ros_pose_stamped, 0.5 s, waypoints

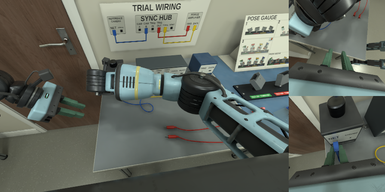R 625 104 51, 69 0 -73, 0 -100 0, 15. L 435 186 114, 6 -64 -76, -100 -8 0, 28. Base. Head -8 50. Camera 186 -11 461, 63 -9 -77, -14 -99 0
right_pose: {position: {x: 0.6247, y: 0.1041, z: 0.0509}, orientation: {x: -0.929, y: -0.002, z: -0.370, w: 0.001}}
right_gripper: {position: 0.0148}
left_pose: {position: {x: 0.4350, y: 0.1864, z: 0.1136}, orientation: {x: 0.690, y: -0.636, z: 0.255, w: 0.232}}
left_gripper: {position: 0.0278}
base: {forward: 0.0000, left: 0.0000, turn_left: 0.000}
head: {pan: -0.136, tilt: 0.880}

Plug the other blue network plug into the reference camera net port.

right_pose: {position: {x: 0.6319, y: 0.1038, z: 0.0510}, orientation: {x: -0.927, y: -0.002, z: -0.374, w: 0.000}}
right_gripper: {position: 0.0000}
left_pose: {position: {x: 0.4364, y: 0.1869, z: 0.1129}, orientation: {x: 0.691, y: -0.636, z: 0.254, w: 0.232}}
base: {forward: 0.0002, left: 0.0000, turn_left: 0.000}
